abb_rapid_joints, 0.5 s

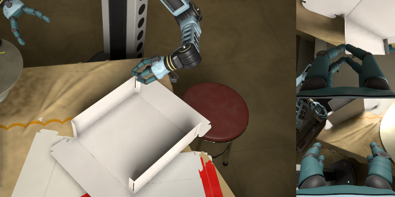R joints 18 34 -22 116 88 -78 68, 408 -42 900, -1 85 -52, 89 -23 -39, 112, tips 19 -66 131, 19 66 131, -19 66 131, -19 -66 131. L joints -32 28 51 115 -83 98 11, 305 379 845, 38 -70 -61, 89 44 5, 0, tips 19 5 131, 19 -7 131, -19 -6 130, -19 6 130. Torso joints 628. Camera 1029 861 1849, -52 -31 -80, -57 82 6
T_ROB_R: MoveAbsJ [18.0,33.6,-21.6,116.5,88.0,-77.8,68.2], vmax, fine, tool0;
T_ROB_R: g_MoveTo 111.7;
T_ROB_R: Set_thumb [18.6,-65.8,131.2];
T_ROB_R: Set_index [18.6,65.7,131.2];
T_ROB_R: Set_middle [-18.6,65.7,131.2];
T_ROB_R: Set_ring [-18.6,-65.7,131.2];
T_ROB_L: MoveAbsJ [-32.0,27.7,50.9,115.1,-82.9,98.3,11.2], vmax, fine, tool0;
T_ROB_L: g_MoveTo 0.0;
T_ROB_L: Set_thumb [18.6,5.4,130.6];
T_ROB_L: Set_index [18.6,-6.8,130.8];
T_ROB_L: Set_middle [-18.6,-5.6,130.0];
T_ROB_L: Set_ring [-18.6,5.7,130.0];
Set_torso [627.9];

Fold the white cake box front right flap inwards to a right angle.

T_ROB_R: MoveAbsJ [18.0,33.7,-21.6,116.5,88.0,-77.8,68.2], vmax, fine, tool0;
T_ROB_L: MoveAbsJ [-32.2,46.6,41.0,104.7,-73.6,100.7,-6.4], vmax, fine, tool0;
T_ROB_L: Set_thumb [18.6,-1.9,127.4];
T_ROB_L: Set_index [18.6,5.0,125.1];
T_ROB_L: Set_middle [-18.6,4.3,125.1];
T_ROB_L: Set_ring [-18.6,-4.2,125.2];
